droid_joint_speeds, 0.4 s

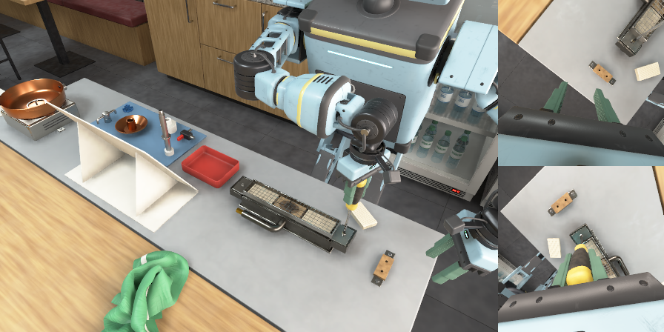R joints 113 -9 -88 80 91 -92 -161, 414 136 200, -1 0 -100, 94 -35 -1, 29. L joints 50 61 -19 112 -99 91 -32, 458 345 152, 16 -34 -93, -90 -44 1, 51. Torso joints 440. Base. Camera 1013 268 802, -60 -44 -67, -58 82 -1

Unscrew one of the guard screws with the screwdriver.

[0.14, 0.11, 0.07, 0.27, 0.14, -0.06, 1.05, 1.00, 0.00, 0.00, 0.00, 0.00, 0.00, 0.00, 0.00, 0.54, 0.000, 0.000, 0.000, 0.000]
